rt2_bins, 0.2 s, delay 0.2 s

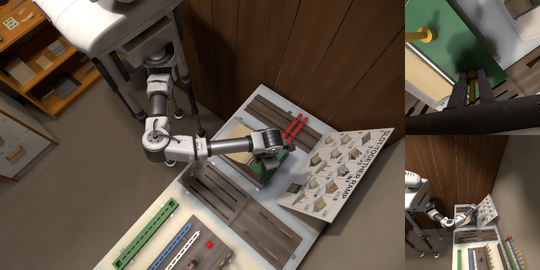R 750 55 125, 0 0 -100, 93 -37 0, 18. Base. Camera 871 -258 1106, -35 20 -91, 67 74 -9

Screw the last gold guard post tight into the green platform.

0 128 128 128 128 128 128 178 128 128 128
